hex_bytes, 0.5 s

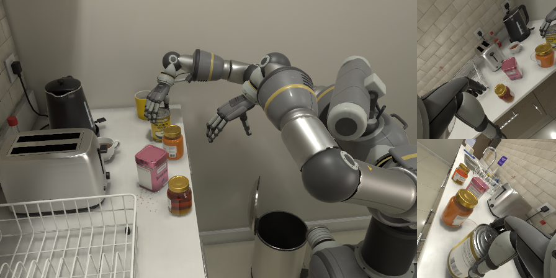R -173 671 1173, -5 99 -9, -47 -11 -88, 74, tips 13 -2 105, 18 87 104, 3 81 105, -10 80 102, -23 80 90. L 54 509 802, 0 100 0, 99 0 13, 81, tips 13 10 103, 18 -89 104, 3 -90 105, -11 -90 102, -24 -88 86. Camera 1663, 0 55 84, 100 0 0

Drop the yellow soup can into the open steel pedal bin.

8038097C980A81780651581C9027997F672B8028087567CF7FF7BD8018027C5810800800800800800800000800800800800800800800800800800800800800800800
